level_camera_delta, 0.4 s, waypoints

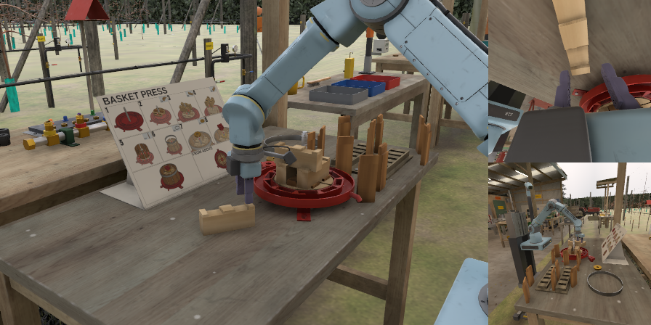R 4 380 878, 0 100 0, -35 0 94, 44. Base. Camera 1256, 0 32 95, 100 1 0

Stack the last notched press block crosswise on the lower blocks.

R498540500500500501500
